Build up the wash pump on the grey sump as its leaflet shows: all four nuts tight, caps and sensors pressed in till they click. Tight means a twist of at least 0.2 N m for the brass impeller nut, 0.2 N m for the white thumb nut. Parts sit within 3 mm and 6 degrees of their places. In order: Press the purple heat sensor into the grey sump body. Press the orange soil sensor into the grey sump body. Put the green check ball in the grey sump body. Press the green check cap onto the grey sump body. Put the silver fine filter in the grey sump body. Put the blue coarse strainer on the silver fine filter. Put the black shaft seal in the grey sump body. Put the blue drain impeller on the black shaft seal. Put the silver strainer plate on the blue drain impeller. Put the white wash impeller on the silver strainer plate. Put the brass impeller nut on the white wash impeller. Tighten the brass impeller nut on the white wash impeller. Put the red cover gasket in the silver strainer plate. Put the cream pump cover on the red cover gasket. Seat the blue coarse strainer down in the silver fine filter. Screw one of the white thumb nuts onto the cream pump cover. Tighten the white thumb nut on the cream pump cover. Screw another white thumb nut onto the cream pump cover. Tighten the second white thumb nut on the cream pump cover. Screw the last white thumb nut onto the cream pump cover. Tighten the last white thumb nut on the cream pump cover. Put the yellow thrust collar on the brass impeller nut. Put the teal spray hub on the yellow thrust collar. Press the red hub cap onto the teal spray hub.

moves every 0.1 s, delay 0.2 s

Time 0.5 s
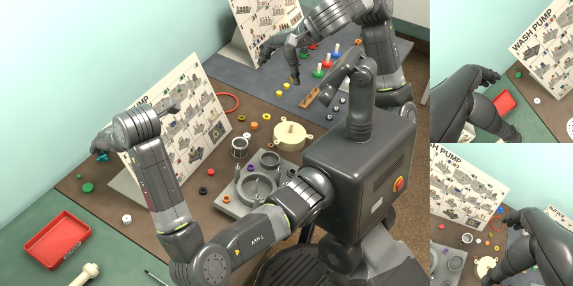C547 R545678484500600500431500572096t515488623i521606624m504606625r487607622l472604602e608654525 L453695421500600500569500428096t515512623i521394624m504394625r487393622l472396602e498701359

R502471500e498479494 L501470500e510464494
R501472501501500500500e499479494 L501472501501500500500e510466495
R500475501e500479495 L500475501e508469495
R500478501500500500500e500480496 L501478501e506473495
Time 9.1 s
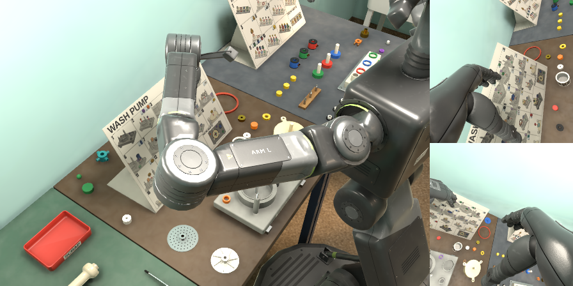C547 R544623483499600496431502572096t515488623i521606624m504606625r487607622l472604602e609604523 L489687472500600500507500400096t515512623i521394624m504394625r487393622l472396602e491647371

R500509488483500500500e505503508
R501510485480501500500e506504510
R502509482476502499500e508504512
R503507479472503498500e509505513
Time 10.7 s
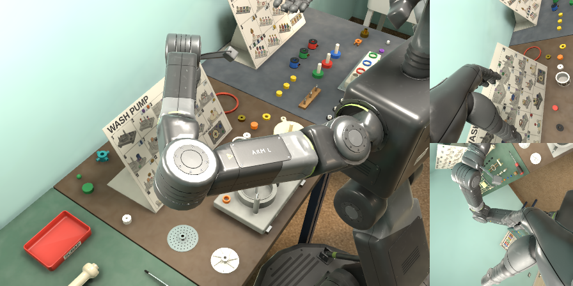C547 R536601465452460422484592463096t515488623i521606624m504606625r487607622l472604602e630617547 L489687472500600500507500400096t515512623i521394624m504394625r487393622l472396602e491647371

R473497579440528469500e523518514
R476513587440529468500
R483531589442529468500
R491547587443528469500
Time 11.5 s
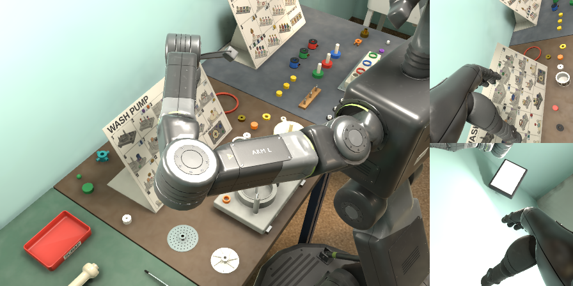C547 R521624534411511545454478414096t515488623i521606624m504606625r487607622l472604602e649632556 L489687472500600500507500400096t515512623i521394624m504394625r487393622l472396602e491648371

R534579535456526472500e519513503
R540577524460525473500
R542568513464522475500
R543560505468520476500
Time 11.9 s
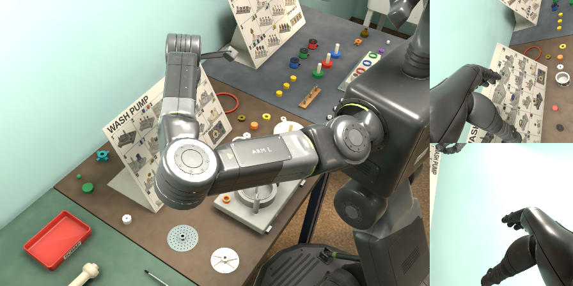C547 R535659550446571545417462460096t515488623i521606624m504606625r487607622l472604602e657638558 L489687472500600500507500400096t515512623i521394624m504394625r487393622l472396602e491648371

R541552499472518478500
R537542495476515481500
R533534493480513483500
R529526492484510485500
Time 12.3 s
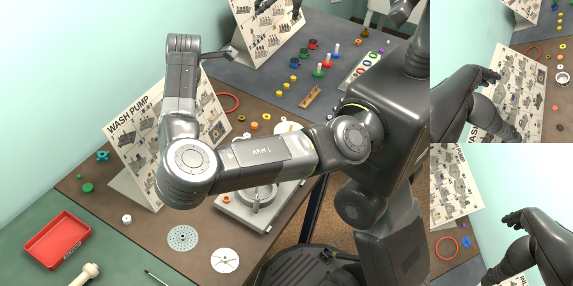C547 R553683550481596519402481496096t515488623i521606624m504606625r487607622l472604602e663643558 L489687472500600500507500400096t515512623i521394624m504394625r487393622l472396602e491647371

R523519492488507489500
R516512494492505492500
R509506497496503496500
R503501498498501498500
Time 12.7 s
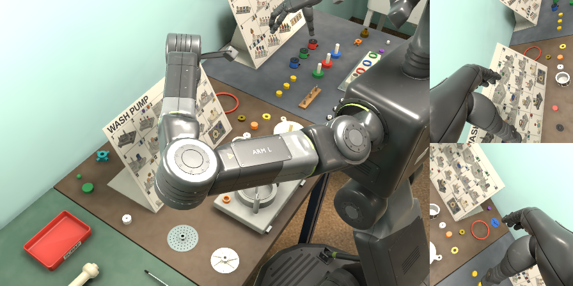C547 R563692546498600502400498510096t515488623i521606624m504606625r487607622l472604602e666645558 L489687472500600500507500400096t515512623i521394624m504394625r487393622l472396602e491647371

hold
R500499500500500500500
hold
R501499500
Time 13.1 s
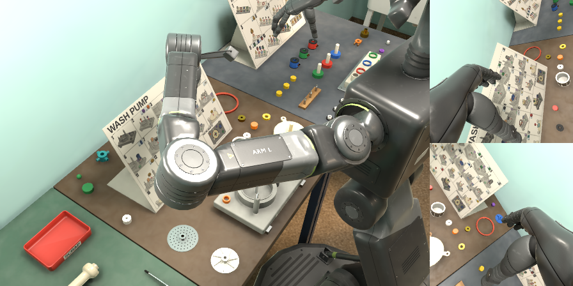C547 R564692546500600500401500511096t515488623i521606624m504606625r487607622l472604602e665645558 L489687472500600500507500400096t515512623i521394624m504394625r487393622l472396602e491647371

Rr500498500
Ri501500500m501500500r500475500l501490505
Ri502500500m502500500r501445484l504460505
Ri502500500r502441459l507438483
Rr502463446l506449456
Rr501488463l503477457
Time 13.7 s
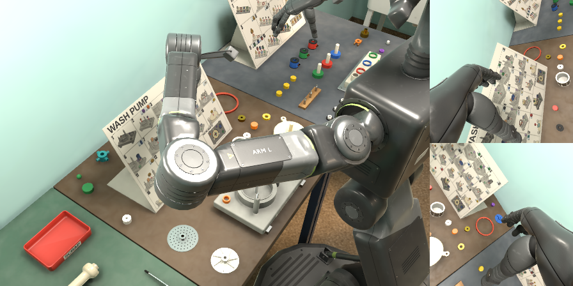C547 R564692546500600500401500511096t515488623i522605624m505606625r488563614l474576610e665645558 L489687472500600500507500400096t515512623i521394624m504394625r487393622l472396602e491647371

Rr501499485l500498474
Rr500501497l500500494
R501497502t500503501i501494501m500497500r500500498l500500496
R503491510500498500500t500509501i500488501m500491500e504496498
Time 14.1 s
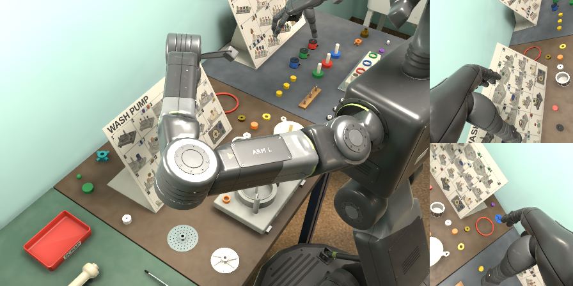C547 R564692546500600500401500511096t515488623i523606624m506606625r490540568l478539562e665645558 L489687472500600500507500400096t515512623i521394624m504394625r487393622l472396602e491647371

R506487521500496500500t500511501i500486501m500488500
R510491537500493500500t500511500i500488500m500488500
R513500550500491500500t500512500i500489500m500488500
R513505557500489500500t500513500i500489500m500488500
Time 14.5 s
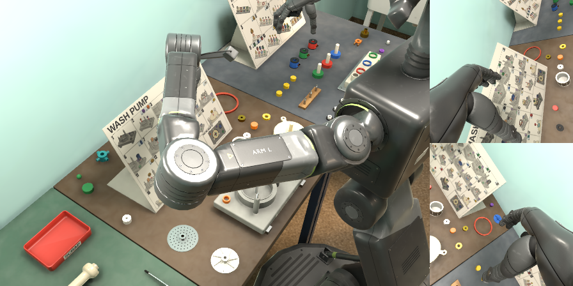C547 R565689552500600500400500507081t515498624i523592626m506596625r490540566l478539560e668645558 L489687472500600500507500400096t515512623i521394624m504394625r487393622l472396602e491647371

R513507557500489500500t500514500i500489500m500488500
R512507555501489500500t500511500i500495500m500489500
R513507553501489500500t500503500i500496500m500495500e489505504
R511506546501490501500t500502500m501496500
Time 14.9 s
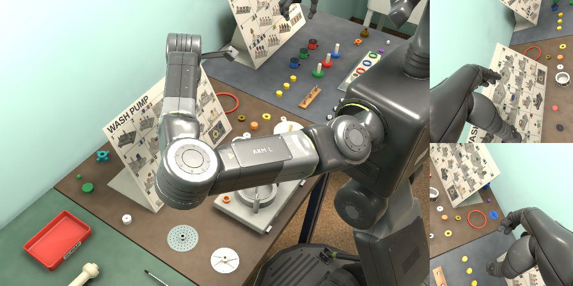C547 R570691575500600499400500492051t515513624i523578626m506581625r490540566l478539560e668651559 L489687473500600500507500400096t515512623i521394624m504394625r487393622l472396602e491647371

R510504539501492501500m500499500
R508503532501493500500t500506499i500496499m500496499r500500499l501501499
R506502523501495500500t500501500i500499500m500499500r500500501l501500500
R503501512t500505500i500497500m500497500r500500499l501500499
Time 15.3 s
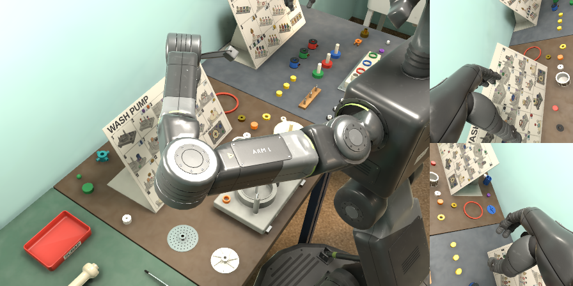C547 R575694593499600500402499479044t515517624i523576626m506576625r490540566l478539560e662653561 L489687473500600500507500400096t515512623i521394624m504394625r487393622l472396602e491647371

Rt500499500i500502500m500501500r500500501l500500501
Rt500499500m500501500
hold
hold
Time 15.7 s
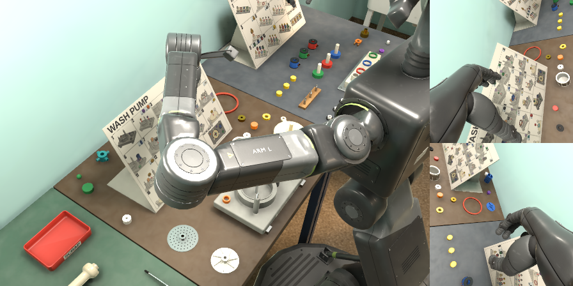C547 R576694598499600500403500476039t515520624i523574625m506574625r490540566l479539559e660653561 L489687473500600500507500400096t515512623i521394624m504394625r487393622l472396602e491647371

hold
R501498499
hold
hold
hold
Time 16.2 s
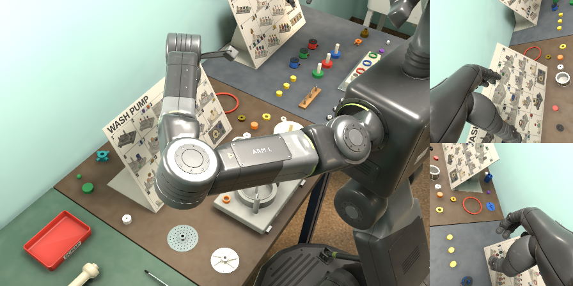C547 R576694598500600500403500476042t515518624i523576625m506575625r490540566l478539560e660653561 L489687473500600500507500400096t515512623i521394624m504394625r487393622l472396602e491647371

B501501501
B504504509
B511510524
B518518541
L495501499500500499500 B524525555
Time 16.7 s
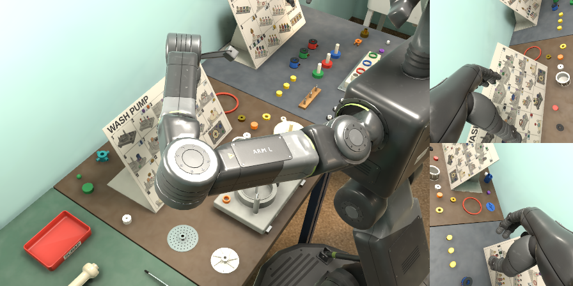C547 R573694597499600500403499475042t515518624i523576625m506575625r490540566l478539560e654653563 L488687471499600500509500400096t515512623i521394624m504394625r487393622l472396602e491647368

B528529565
L496501498 B531533573
R499499499500500499500 B532534574
B531533572
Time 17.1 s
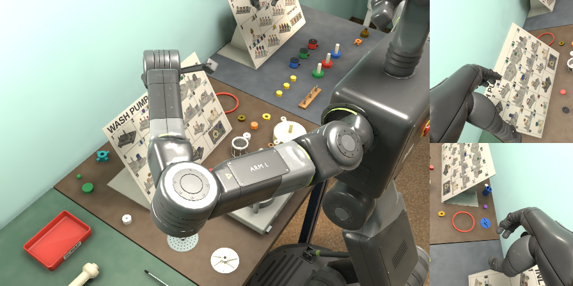C547 R532694589499600500409500459042t515518624i523576625m506575625r490540566l478539560e616653569 L469687451500600500525500403096t515512623i521394624m504394625r487393622l472396602e490648348

B528530567
B524525557
B519520545
B512512527
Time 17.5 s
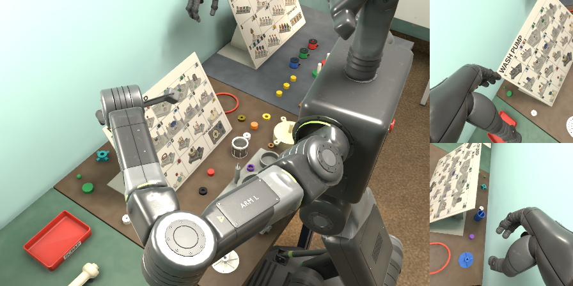C547 R486694571500600500419500442042t515518624i523576625m506575625r490540566l478539560e575653568 L452687422500600500543500410096t515512623i521394624m504394625r487393622l472396602e493648326

B505505511
hold
hold
hold
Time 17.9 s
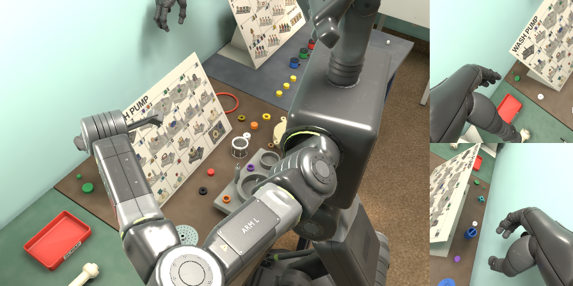C547 R471694562500600501423501436042t515518624i523576625m506575625r490540566l478539560e564653566 L447687411500600501549500413096t515512623i521394624m504394625r487393622l472396602e494647321

hold
hold
hold
hold
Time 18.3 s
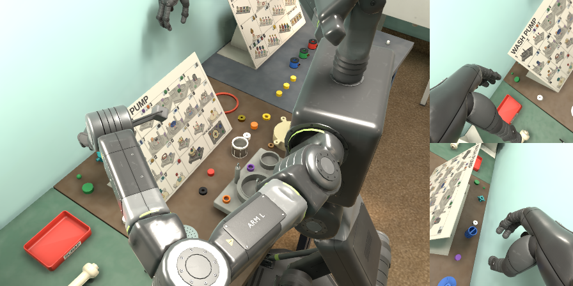C547 R472694563500600500423500437042t515518624i523576625m506575625r490540566l478539560e564653566 L448687412500600500549500413096t515512623i521394624m504394625r487393622l472396602e494647322

hold
hold
R501501500
R500512499
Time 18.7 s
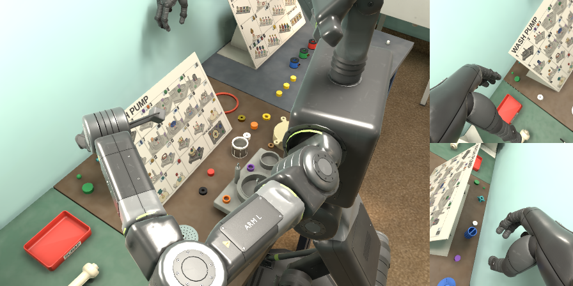C547 R472694563500600500423500437042t515518624i523576625m506575625r490540566l478539560e564653566 L448687412500600500549500413096t515512623i521394624m504394625r487393622l472396602e494648321

R500525498
R501538499
R502546499
R502549499e500515501
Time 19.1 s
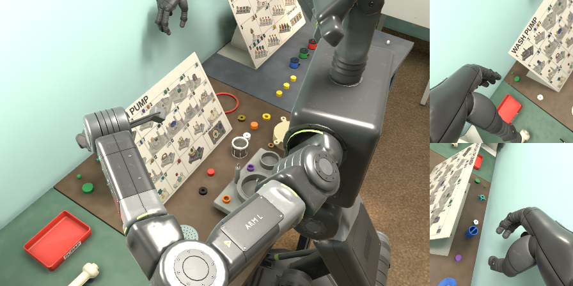C547 R472701562500600500423500437042t515518624i523576625m506575625r490540566l478539560e564657566 L448687412500600500549500413096t515512623i521394624m504394625r487393622l472396602e494647321

R502549499
R501549498
R502551498
R501550498
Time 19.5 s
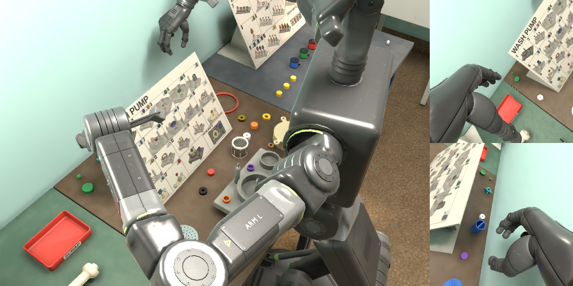C547 R472722562500600500423500437042t515518624i523576625m506575625r490540566l478539560e564664567 L448687412500600500549500413096t515512623i521394624m504394625r487393622l472396602e494648321

R501549499e491521497
R501549499e489520496
R502546499e491521495
R502541498e493522494
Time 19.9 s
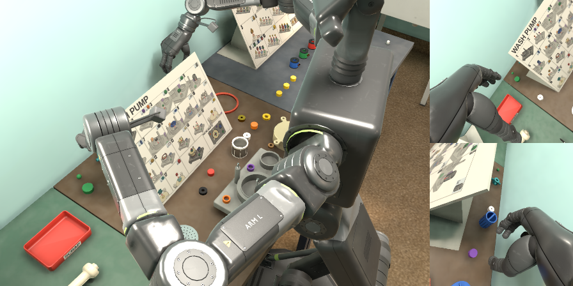C547 R472742562500600500423500437042t515518624i523576625m506575625r490540566l478539560e560673565 L448687412500600500549500413096t515512623i521394624m504394625r487393622l472396602e494648322

R501534499e492518494
R501527499
R501520499
R501511499
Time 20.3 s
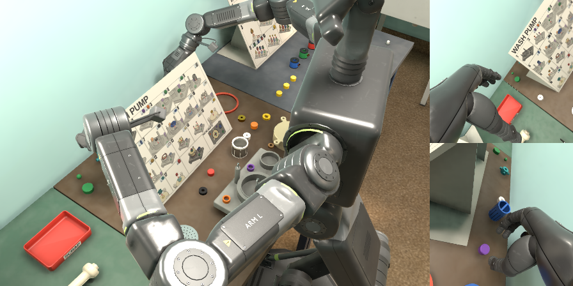C547 R472759562500600500423500437042t515518624i523576625m506575625r490540566l478539560e557680563 L448687412500600500549500413096t515512623i521394624m504394625r487393622l472396602e494647321

hold
hold
hold
hold
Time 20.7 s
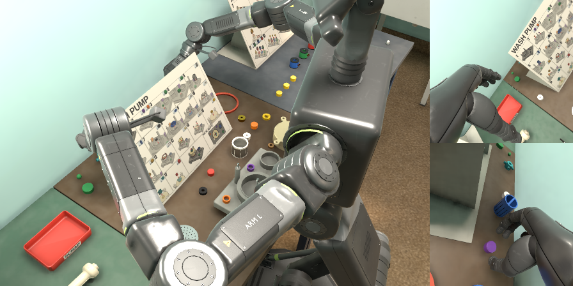C547 R472763561500600500423500437042t515518624i523576625m506575625r490540566l478539560e557682562 L448687412500600500549500413096t515512623i521394624m504394625r487393622l472396602e494647321

R500509500500499500500t500503500i500498500m500498500
R499519500i500499500m500499500l500500499
R500523499t501511499i500495500m500495499r500500498l501500498
R500516500t499500500i501500500m501500500r500500499l501500500
R501508500t500508498i500495499m500495499r500500499l501500499
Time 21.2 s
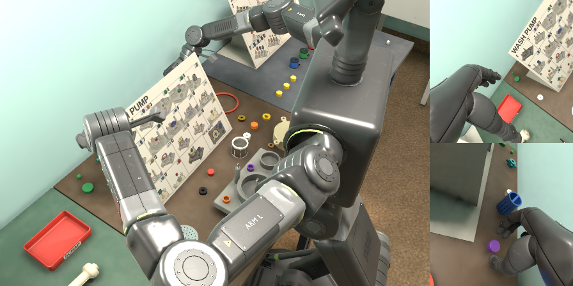C547 R472769561500600500423500436036t515523624i523574625m506573625r490540566l478539559e554686560 L448687412500600500549500413096t515512623i521394624m504394625r487393622l472396602e494647321

Rt499497501i500500501m500500501r500500501l500500501
Rt500497501i500500501
R501499499t500498501i500499501m500499501
Rt500504500i500494500m500495500
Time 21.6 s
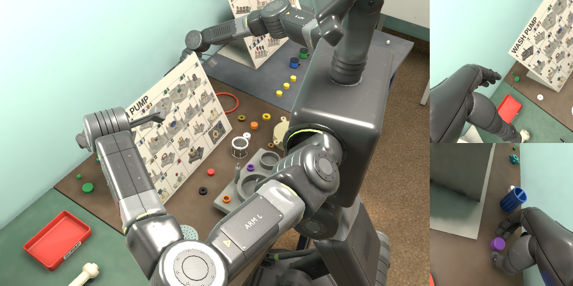C547 R472772561500600500423500436033t515524624i524572626m506571625r490540566l479539559e554688559 L448687412500600500549500413096t515512623i521394624m504394625r487393622l472396602e494647321

Rt500505500i500493500
Rt500505500i500493500m500495500
Rt500504500i500493500m500495500
Rt500504500i500493499m500495500
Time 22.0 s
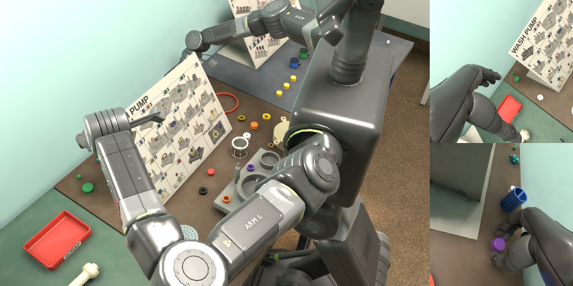C547 R472772561500600500423500436023t515528624i524565626m506566625r490540566l479539560e554688559 L448687412500600500549500413096t515512623i521394624m504394625r487393622l472396602e494647321

Rt500499500i500498499m500495500
Rt500505499i499496499m500498499
Rt502515495i499492497m500495497r500501498l500500498
Rt503525492i498488497m499492496r500500497l501500497
